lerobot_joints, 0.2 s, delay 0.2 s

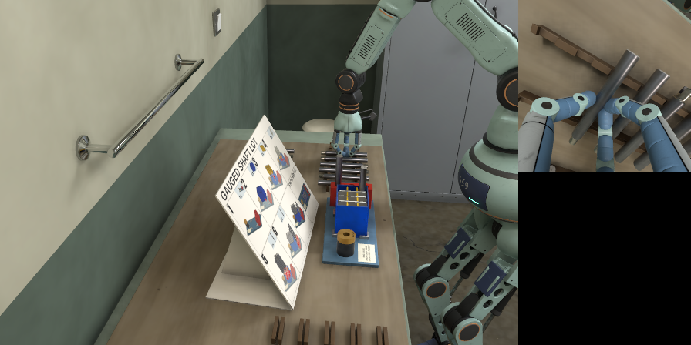R joints 34 34 113 9 26 -113, 353 -259 40, 0 0 -100, 33 94 0, 7, tips 0 -20 146, 3 5 144, -7 5 142. Torso joints 280. Base. Camera 873 1107 750, -15 -87 -47, -98 18 -3
{"j1.pos": 34.2, "j2.pos": 34.2, "j3.pos": 113.4, "j4.pos": 9.2, "j5.pos": 26.3, "j6.pos": -112.9, "grip.pos": 5, "thumb_x.pos": 0.0, "thumb_y.pos": -20.1, "thumb_z.pos": 146.0, "index_x.pos": 3.4, "index_y.pos": 5.4, "index_z.pos": 144.0, "middle_x.pos": -7.0, "middle_y.pos": 5.2, "middle_z.pos": 142.3, "t1.pos": 279.8, "forward.pos": 0.0, "left.pos": 0.0, "turn_left.pos": 0.0}

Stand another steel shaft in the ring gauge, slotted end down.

{"j1.pos": 34.1, "j2.pos": 28.9, "j3.pos": 115.0, "j4.pos": 9.0, "j5.pos": 28.9, "j6.pos": -111.3, "grip.pos": 8, "thumb_x.pos": 0.0, "thumb_y.pos": 4.0, "thumb_z.pos": 132.9, "index_x.pos": -19.0, "index_y.pos": -11.7, "index_z.pos": 122.7, "middle_x.pos": 13.6, "middle_y.pos": -8.5, "middle_z.pos": 125.5, "t1.pos": 279.9, "forward.pos": 0.2, "left.pos": 0.1, "turn_left.pos": 0.0}
